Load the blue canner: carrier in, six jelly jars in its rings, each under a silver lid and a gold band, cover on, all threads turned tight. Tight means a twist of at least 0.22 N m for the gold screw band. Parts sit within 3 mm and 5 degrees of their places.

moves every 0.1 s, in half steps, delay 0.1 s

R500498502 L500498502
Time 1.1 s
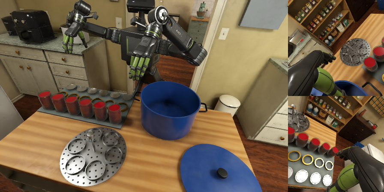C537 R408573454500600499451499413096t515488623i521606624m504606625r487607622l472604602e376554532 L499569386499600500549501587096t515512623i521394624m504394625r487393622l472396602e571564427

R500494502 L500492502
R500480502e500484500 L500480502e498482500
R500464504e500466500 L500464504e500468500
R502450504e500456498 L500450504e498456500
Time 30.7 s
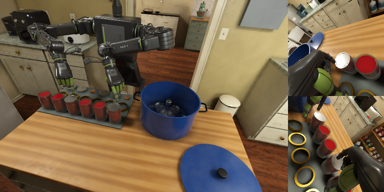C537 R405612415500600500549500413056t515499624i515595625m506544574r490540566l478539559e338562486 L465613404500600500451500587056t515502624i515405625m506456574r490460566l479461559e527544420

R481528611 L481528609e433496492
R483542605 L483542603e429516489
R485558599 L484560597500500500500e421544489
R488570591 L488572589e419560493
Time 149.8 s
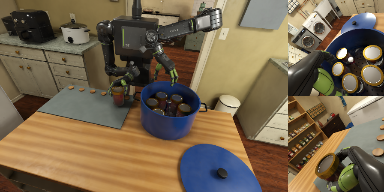C537 R469627420508531405400500491061t514510624i523586625m506586625r490543556l478542551e439637518 L528595412501600500416501555082t515502624i524404625m506405626r490459566l478460559e581525437

R501514508t505533494i499486499m499482497 L372500509500498500500
Rt504530494i500487499m500483497 L372500509500498500500
R498502502t504529495i500488499m500484497 L372502511
Rt502528495m500485497 L377514518500498502500
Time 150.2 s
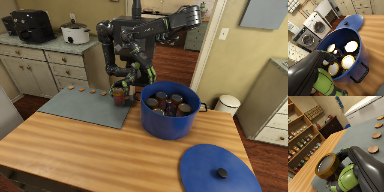C537 R469629422506530405400500494062t516509624i523586625m506585625r490543556l478542551e440637519 L501595413501600500415501553082t515502624i524404625m506405626r490460566l478460559e553523427

R498500502i499489500 L381530526
L390544531498498502500
L400556535498498500500e400568497
Rt501531494i499487499m500484497 L430570529e431598489
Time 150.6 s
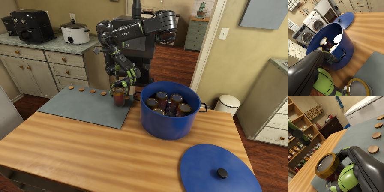C537 R469629422506530405400500494062t517509624i523586626m506585625r490543556l478542551e440637519 L476603418501600500414501551082t515502624i524404625m506405626r490460566l478460559e527529426

Rt501533494i499486499m500483497 L459580519e465614484
L484568507e485592489
L498546502e498564494
Re500500500 L502522502e504534496
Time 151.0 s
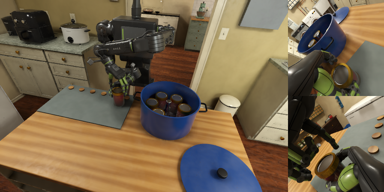C537 R469629422506531405400500494062t516509624i523586626m507585625r490543556l478542551e440637519 L468618422501600500414501551082t515502624i524404625m506405626r490460566l478460559e517550424

Rt500532494i499487499m499484497
hold
L500500502500498500500
Rt501531494
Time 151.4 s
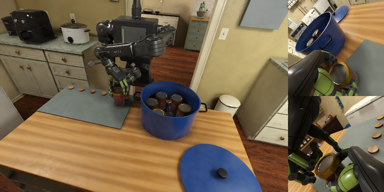C537 R469629422506530405400500494062t516509624i523586625m506585625r490543556l478542551e440637519 L468620422500600500414500551082t515502624i524404625m506405626r490460566l478460559e517554423

L502498500500500500500
Rt500530495i500488499
L500498502
hold
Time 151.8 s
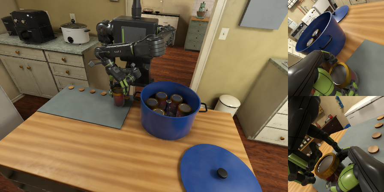C537 R469629422506530405400500494062t516509624i524586625m506585625r490543556l478542551e440637519 L468620422500600500414500551082t515502624i524404625m506405626r490460566l478460559e518554423

hold
L500500502
hold
Ri499489500m500485498
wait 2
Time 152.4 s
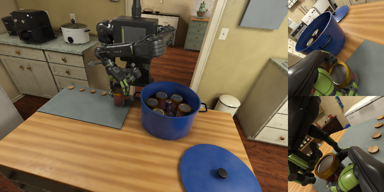C537 R469630422506530405400500494062t515509624i524586625m507586625r490543556l478542551e440637519 L468620422500600500414500551082t515502624i524404625m506405626r490460566l478460559e518554423

L502502502t500488500i500511500m500511500
R500498502t501532494i499487499m499483496 L502504500e506516498
Lt500489500i500511500m500511500
Lt500495500i500501500m500501499
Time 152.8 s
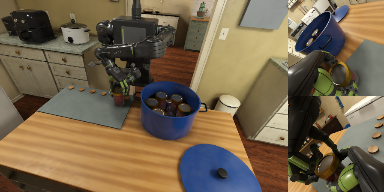C537 R469630422506531405400500494062t515509624i524586626m507585625r490543556l478542551e440637519 L469620422500600500414500551067t515494624i524412625m506413626r490460566l478460559e518556423

Lt502478499i499509500m500508498r500499498l501500498
R498498502500498500500 L498500500500504500500t503463494i499516499m500516496r500500497
R498498500500492500500 L500500500500520500500t503459492i499520499m500519496r500500497l501500497e506504498
R496500500500486500500t501531495i499488499m499484497 L502502500500540500500t504458490i499523497m500522495r500500497
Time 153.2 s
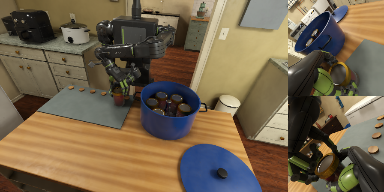C537 R469629422507531405400500493062t516509624i524585626m507585625r490543556l478542551e440637519 L468620422500600500415500553064t514492625i524412625m505413625r490460563l479460557e518556423

R496500500500476500500 L502502500500566498500t504458490r500500497l500500498e533508490
R494498500500470500500 L500504500500586498500r500500497l500500498
R494498498500466500500 L500504500500596500500i498522498m500521496r500500497l500500498
R496498498500466500500 L502502500500598500500t504461492i498520499m501519497l500499498
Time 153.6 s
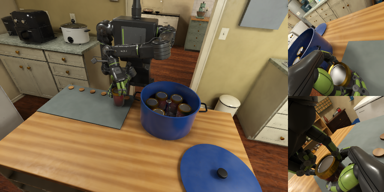C537 R468630422524531408403500475062t515509624i524586625m506585625r490543556l478542551e431637521 L468621422500600500453500588064t514492624i525414625m505414625r490460560l479460554e525557421

R498498500500466500500 L502504502500598498500t503469495i498515499m501515498r500499497l500499498e576468491
R498498500500466500500t501529495m500484497 L502504502500598498500l500499498
R498498500500466498500e419478491 L500504502502598498500i498516499e588478500
R496498498500466498500 L500504502502598500500t503468495r499499499l500499499
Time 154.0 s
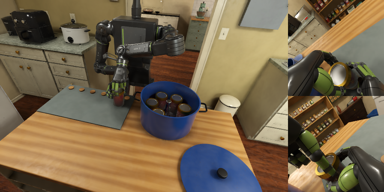C537 R468630421545531417412500452062t515510624i523586625m506586625r490543556l478542551e415635522 L468621422500600500522500598064t515493624i524413625m506414625r490459557l478459552e540550419

R498498498498466500500 L500506502502600500500t504467495i498517499m500516497e585480510
R498498498498466500500t501530495i499486500m500482497 L502506502502598500500
R500498498500468500500 L502506504502590500500t504466494r500498499
R500498496500470500500 L502506504502584498500t503465494e525468510
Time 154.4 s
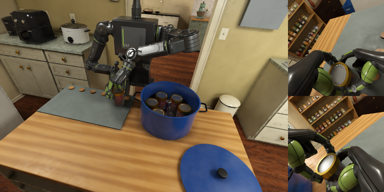C537 R467630421564531430426500432062t515510624i523587625m507586625r490543556l478542551e399629520 L468621422500600499581500559064t516493624i523413625m505415625r490458556l478458551e557546421

R500498496500474500500t501532494i499485499 L500506504502574498500t502463493i499518499m501517497
R498498496500480500500t502533494m499481497 L500504502502560500500t502462493i499519499
R498498498500482500500t502534493i499485499 L500504502502550500500
R500498498498484500500 L500504502502546500500e504526496
